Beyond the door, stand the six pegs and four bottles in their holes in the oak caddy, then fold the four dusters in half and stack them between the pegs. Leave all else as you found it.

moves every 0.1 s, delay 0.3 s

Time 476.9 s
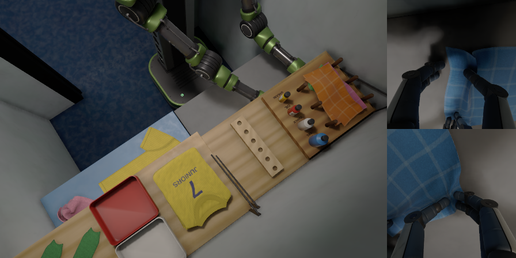C579 R599844335499600500400499495010t500487644i512513645m488516645e508763372 L632844355501600500539499408040t500532646i512480647m488470647e566785435

Rt500502501 Lt500479493i500519494m500516496
Rt500503501 Lt500484494i500519494m500513497
Rt500504501 Lt500489496i500513496m500511498
Rt500504500 Li500510497m500509498
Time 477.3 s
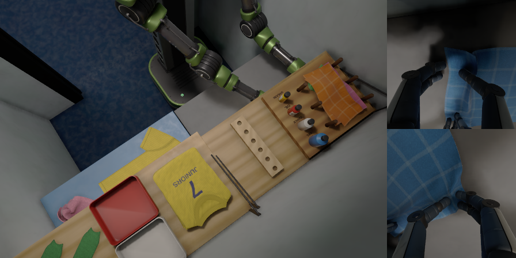C579 R599844335500600499400500495010t500490645i512516646m488518646e508763372 L632845355500600500539500408013t500515641i512490644m488480644e566785435

Rt500505500 Lt500494499i500510498m500507499
Rt500506499 Lt500494499i500511497m500505499
Lt500493498i500512496
Rt500507496i500495499m500495499 Lt500492498i500513496m500504500
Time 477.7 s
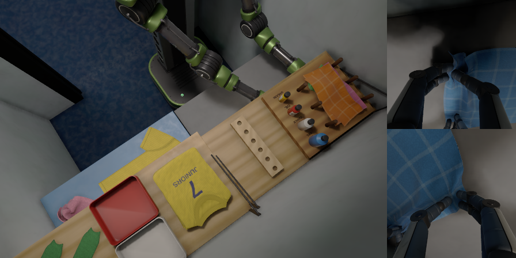C579 R600844335500600499400500495009t500493646i512517646m488520646e508763372 L632845355500600500539500408000t500508639i512495643m488491642e566785435

Rt500513493i500489497m500489497 Lt500492497
Rt500518488i500484494m500484494 Lt500491497i500514495m500504499
Rt500516490m500487495 Lt500490496i500515494m500505498
hold
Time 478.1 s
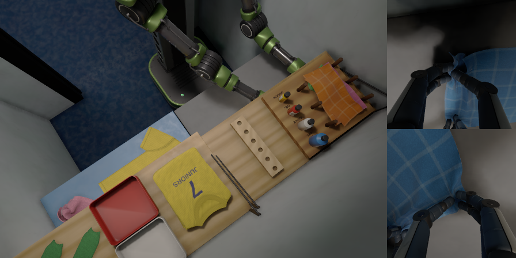C579 R599844335499600500400499495000t500499644i512514645m488516645e508763372 L632845355501600500539499408000t500508641i512496644m488494642e566786435

Rm500491497
Lt500490495
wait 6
R498503500
hold
hold
hold
hold
hold
L499505500
hold
hold
hold
R498501502 L498502501
R496498504 L496500503
R494496507 L494498507i500515494
R491495511 L491496511t500489495
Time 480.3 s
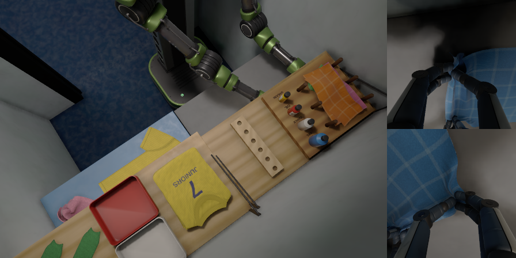C579 R599844335499600499400499495000t500500643i512514645m488512644e508763372 L632845355501600500539499408000t500507641i512496645m488494642e565786435

R488495514 L489496515m500505498
R486496516 L488496517i500514493
R486497517 L488497517m500506498
R486498516 L488498517t500488495
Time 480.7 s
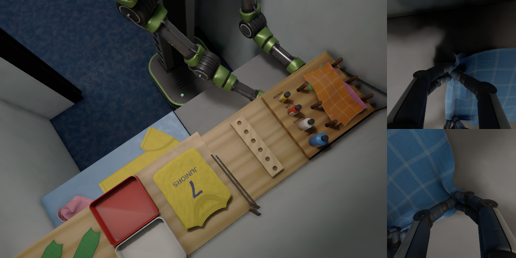C579 R598844337499600500400499495000t500500642i512512645m488512644e504769375 L630844357500600500539500408000t500508641i512498645m488494642e563788438

R487499516 L488499517i500515493
R487499515 L488499516
R489499514 L490499514m500507497
R491499511 L492498511t500487494i500516492
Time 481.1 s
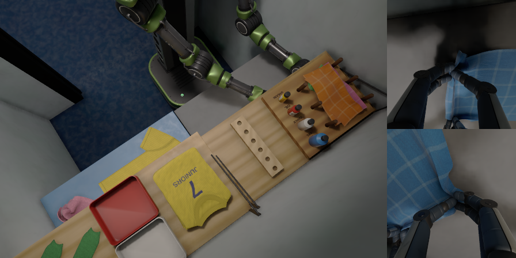C579 R593843342499600499400499495000t500501642i512512645m488512644e498776379 L626843363500600499539499408000t500508642i512498645m488494643e559790443

R494499506
Rt500514492
hold
hold
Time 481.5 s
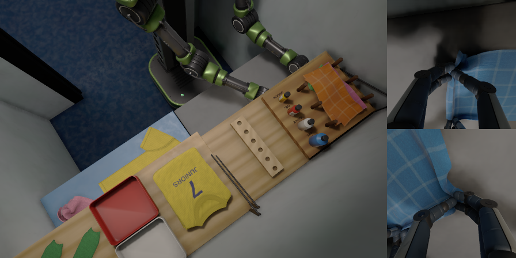C579 R590843346499600500400499495000t500501642i512512645m488512644e494779382 L623843367500600499539499408000t500508642i512498646m488495643e556792446

R496499504500500499500 L496499504
R493498508499500498500 L494498508499500499500
R489498514498500497500 L489498514498500498500
R486498518497499496500 L486497519497500497500
R485498520496499496500 L484497521497500496500
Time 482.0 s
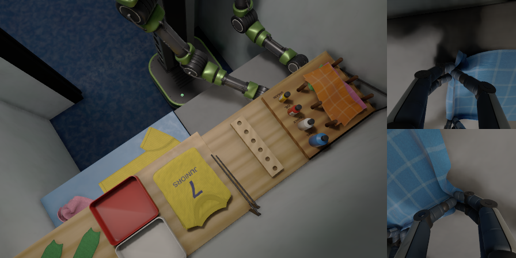C579 R590843347500600500400500495000t500501642i512512645m488512644e493780383 L623843368500600500539499408000t500508642i512498646m488495643e555792447

R484497521496499495500 L484496522497500496500
R485495521495499495500 L485495521497500496500
R485493520495499495500 L486492521496500496500m500507497
R486490519495498495500 L486489520496500496500
